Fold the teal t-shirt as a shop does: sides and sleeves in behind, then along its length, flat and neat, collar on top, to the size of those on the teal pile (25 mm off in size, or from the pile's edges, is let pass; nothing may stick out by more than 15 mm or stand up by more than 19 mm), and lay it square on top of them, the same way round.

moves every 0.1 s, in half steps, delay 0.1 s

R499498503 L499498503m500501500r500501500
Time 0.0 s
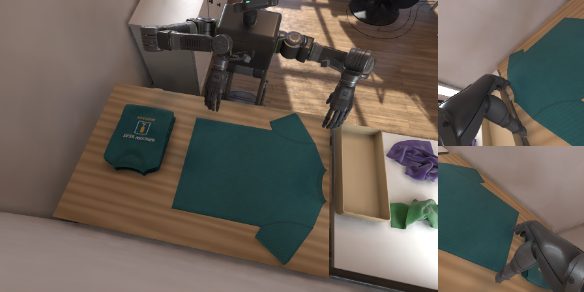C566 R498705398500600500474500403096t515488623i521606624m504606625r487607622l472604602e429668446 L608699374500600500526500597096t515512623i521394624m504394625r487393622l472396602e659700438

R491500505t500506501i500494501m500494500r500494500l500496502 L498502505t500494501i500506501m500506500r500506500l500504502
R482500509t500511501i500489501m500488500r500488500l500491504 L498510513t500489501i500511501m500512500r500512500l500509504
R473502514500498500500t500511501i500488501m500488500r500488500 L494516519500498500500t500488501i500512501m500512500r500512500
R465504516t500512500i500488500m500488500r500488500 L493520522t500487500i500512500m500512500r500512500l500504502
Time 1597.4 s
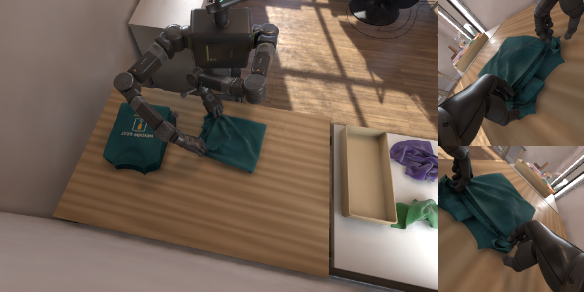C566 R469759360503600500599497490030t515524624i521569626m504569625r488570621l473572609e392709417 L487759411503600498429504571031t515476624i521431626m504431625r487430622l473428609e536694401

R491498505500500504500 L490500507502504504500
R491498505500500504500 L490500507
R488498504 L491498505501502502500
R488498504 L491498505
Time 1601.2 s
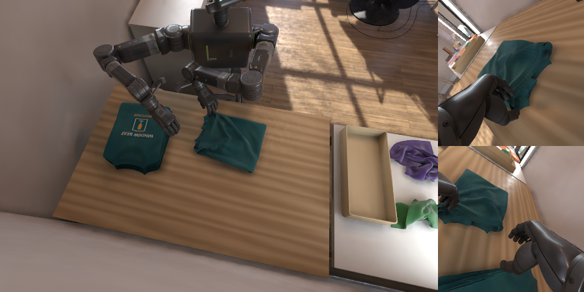C566 R440730378500600500576500435055t515512624i521582626m504581625r488582621l472584609e369695448 L480753413501600500432500574030t515476624i521431626m504431625r487430622l472428609e532690403

R447492537501536502500
R444492539500536500500
R443492542500536500500
R442492540500536500500
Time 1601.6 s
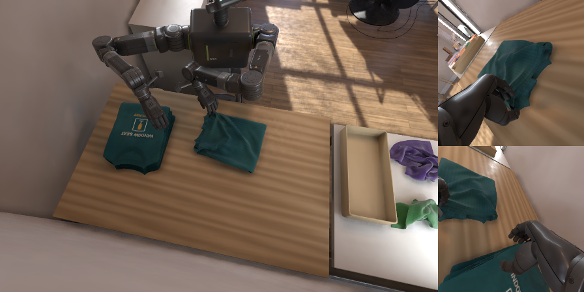C566 R428728386500600500556500417055t515512624i521582626m504581625r488582621l472584609e364695463 L480753413501600500432500574030t515476624i521431626m504431625r487430622l472428609e533690403

R442494540501538502500
R442496540503538501500
R441496538500536500500e497510572
R439496539500536500500e502514567
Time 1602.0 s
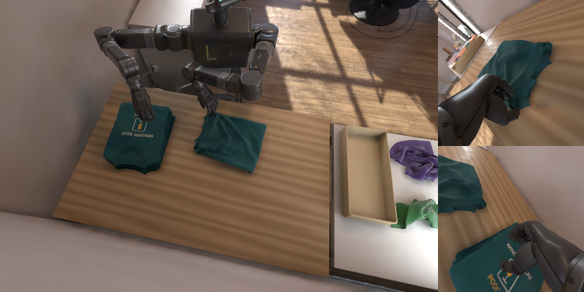C566 R415728394500600500531500405055t515512624i521582626m504581625r488582621l472584609e362696478 L480753413501600500432500574030t515476624i521431626m504431625r487430622l472428609e533690403

R439498539501536502500
R436500541501536502500
R432502543500536500500
R428502543500536500500
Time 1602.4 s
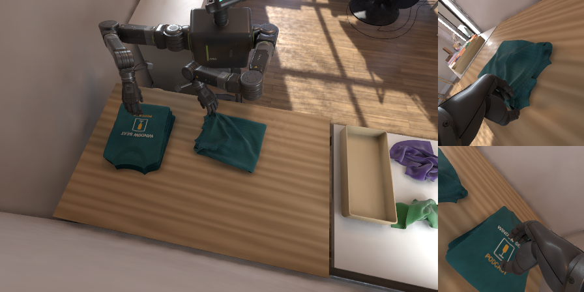C566 R399728404500600500501500400055t515512624i521582626m504582625r488582621l472584609e364699498 L480752413501600500432500574030t515476624i521431626m504431625r487430622l472428609e533690403

R428504543501534502500e518512568
R429506542501534502500e519514562
R433506540500534500500e521510557
R437508535500532500500e520506546
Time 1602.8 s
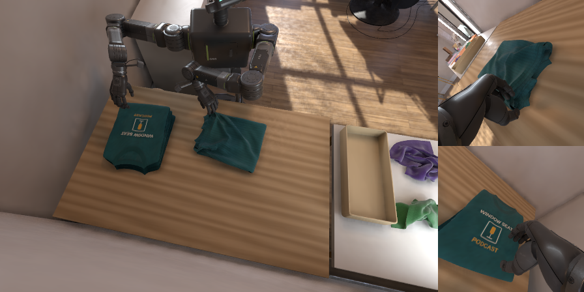C566 R385729412500600500478500402055t515512624i521582626m504582625r488582621l472584609e367701508 L480752413501600500432501574030t515476624i521431626m504431625r487430622l472428609e533690403

R441510534501530502500e518506538
R445510529501530502500
R454510524500530500500
R463512520500528500500
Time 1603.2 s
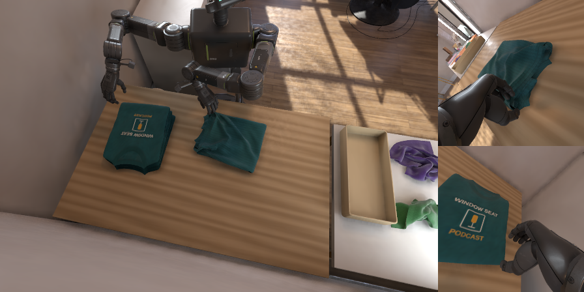C566 R372731419500600500456500410055t515512624i521582626m504582625r488582621l472584609e371702517 L480752413501600500432501574030t515476624i521431626m504431625r487430622l472428609e533690403

R469512514501524502500
R475514509501522502500
R482518505500520500500
R488526504500516500500
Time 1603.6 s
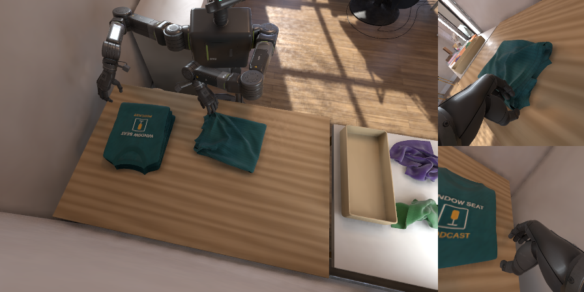C566 R364735423500600500438500422055t515512624i521582626m504582625r488582621l472584609e372701520 L480752413501600500432501573030t515476624i521431626m504431625r487430622l472428609e533690403

R490534503500512500500
R494538501500510500500e502504504
R496536500500508500500e501506497
R499522498
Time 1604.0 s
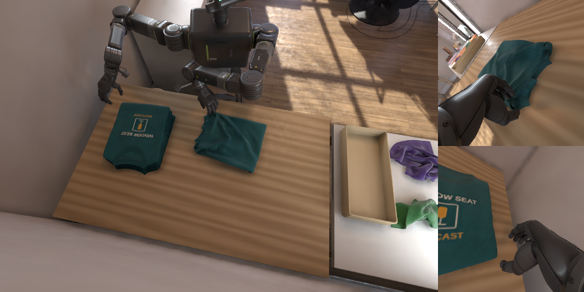C566 R362742424501600500432500427055t515512624i521582626m504582625r488582621l472584609e373701520 L480752413501600500432501573030t515476624i521431626m504431625r487430622l472428609e533690403

hold
hold
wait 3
R501498497
hold
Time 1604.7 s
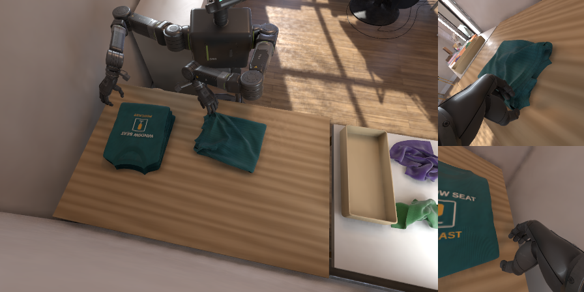C566 R362745423501600500430500428055t515512624i521582626m504582625r488582621l472584609e373702520 L480752413501600500432501574030t515476624i521431626m504431625r487430622l472428609e533690403

hold
hold
R504512498
R504526498
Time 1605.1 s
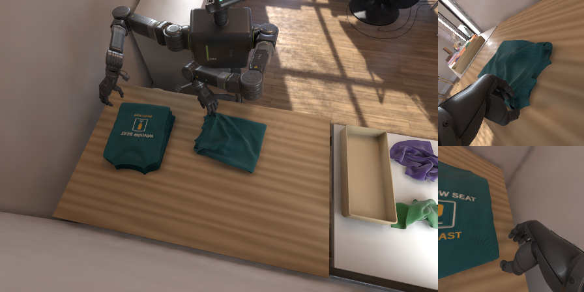C566 R361745423500600500430500428055t515512624i521582626m504582625r488582621l472584609e372702520 L480752413501600500432501573030t515476624i521431626m504431625r487430622l472428609e533690403

R503532501
R501528502
R502526499
R502522499
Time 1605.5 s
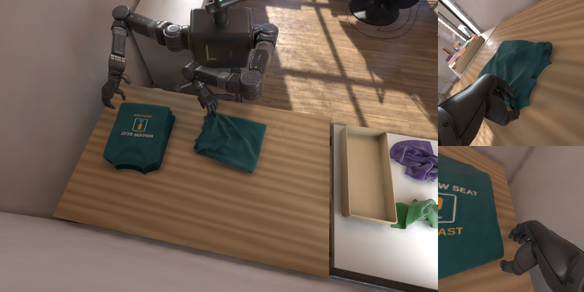C566 R361752423501600500430500428055t515512624i521582626m504582625r488582621l472584609e373701520 L480752413501600500432501574030t515476624i521431626m504431625r487430622l472428609e533690403

R502516499
R503512501
hold
R504500498
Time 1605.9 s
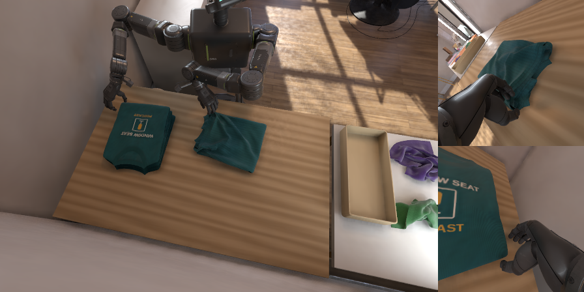C566 R362756423501600500430500428055t515512624i521582626m504582625r488582621l472584609e372701520 L480752413501600500432501574030t515476624i521431626m504431625r487430622l472428609e533690403

R505498497
R506498499
R508498498
R510498497e499508498
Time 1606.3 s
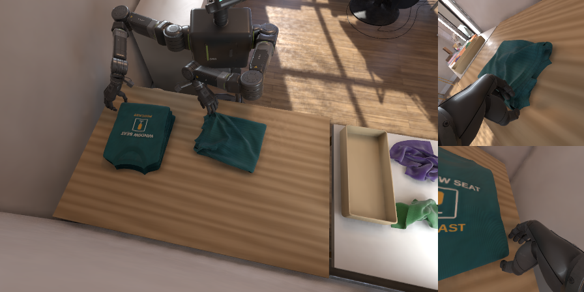C566 R362756423501600500430500428055t515512624i521582626m504582625r488582621l472584609e372701520 L480752413501600500432501574030t515476624i521431626m504431625r487430622l472428609e533690403

R512498496
R513496495
R516498496t501500500
R516498496
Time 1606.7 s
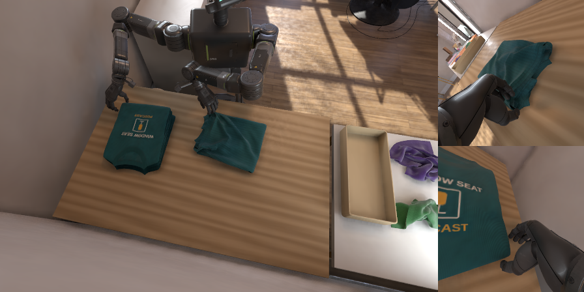C566 R365756422500600500430500428055t514512624i521582626m504582625r488582621l472584609e372702519 L480752413501600500432501574030t515476624i521431626m504431625r487430622l472428609e533690403

R518498495
R518498495
R520498494
R520498494
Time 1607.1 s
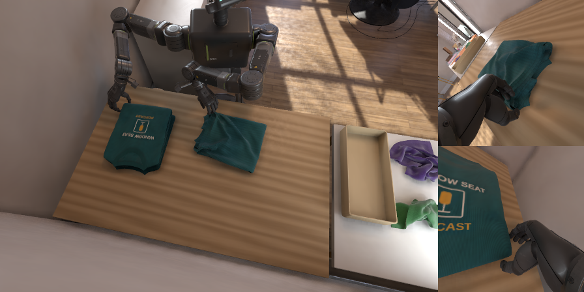C566 R368756421500600500430500428055t514512624i521582626m504582625r488582621l472584609e371702518 L480752413501600500432501573030t515476624i521431626m504431625r487430622l472428609e533690403

R520498494
R520498494t502500500
R513498495
Rt501501500
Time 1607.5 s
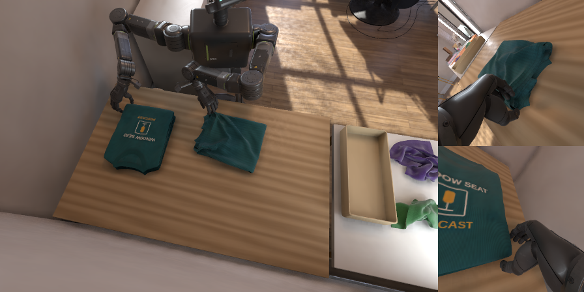C566 R371756420500600500430500428055t515511624i521582626m504582625r488582621l472584609e370702516 L480752413501600500432501574030t515476624i521431626m504431625r487430622l472428609e533690403

hold
hold
R497494504t500497500i500504500m500504500r500504500l500504500 Lt500505500i500495500m500495500r500495500l500495500
R491490509t500496500 Lt500511500i500489500m500489500r500489500l500491500
R493484508r500503500 L504498498t500516500i500484500m500484500r500488500l500484500
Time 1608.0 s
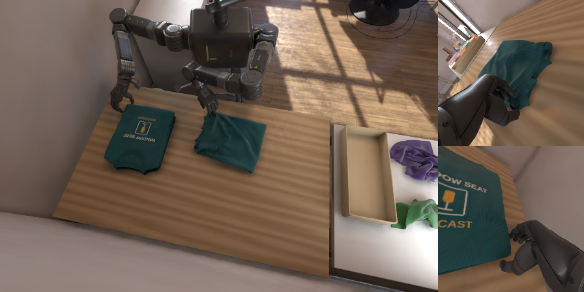C566 R371755421501600500431500428058t516510624i521584626m504583625r488584621l472587609e370702516 L480752413501600500432501573035t515478624i521428626m504428626r487427622l472425609e533690403

R497476504501496502500t500499500 Lt500516500i500484500m500484500r500486500l500485499
R500464500501492502500e504508507 L504498500t500511500r500489500
R502454499500492500500 Ll500496499
R504452498500492500500
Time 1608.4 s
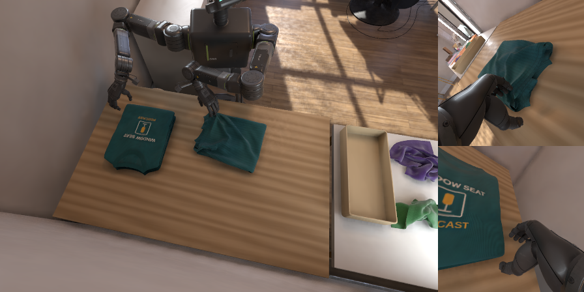C566 R370750422500600500433500426062t515508624i521586626m504585625r488586621l472588609e371702518 L480752413501600500432501573070t515495625i521410626m504411626r487411622l472409608e533690403

R504456495500490500500 L504498500
R508462494500482500500i500499500 L504498500499500498500
R513470491500474500500
R520474487500468500500 L503498501
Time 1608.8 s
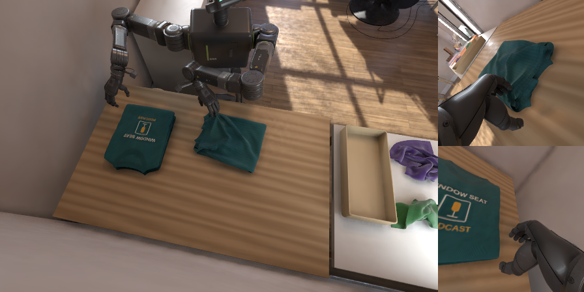C566 R371741421500600500442500419062t515508624i521585626m504585625r488586621l472588609e372702518 L481752413501600499432501574072t515497624i521410626m504410626r487410622l472408608e533690403

R527476483500466500500 L504498500500498500500
R533476478500466500500e492504484 L506498499
R541476474500468500500e488506473
R548478470500468500500 L504498500
